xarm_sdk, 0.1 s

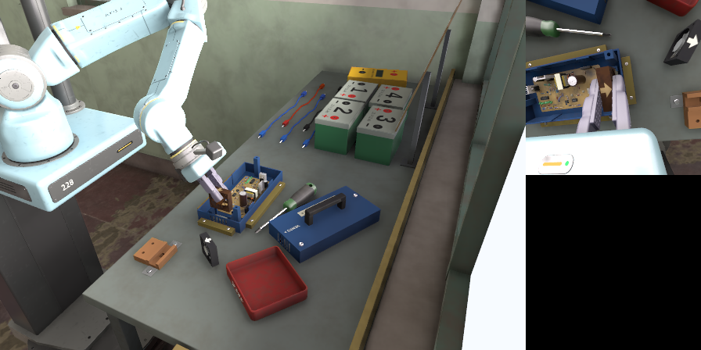R 512 55 80, 61 0 -79, 0 -100 0, 13. Camera 916 -495 582, -39 73 -56, 89 45 -4
arm.set_servo_cartesian([512.0, 54.8, 80.2, -179.9, -37.8, -0.1])
arm.set_gripper_position(156)

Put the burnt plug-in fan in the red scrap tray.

arm.set_servo_cartesian([513.7, 53.5, 101.2, -179.9, -37.8, -0.6])
arm.set_gripper_position(0)
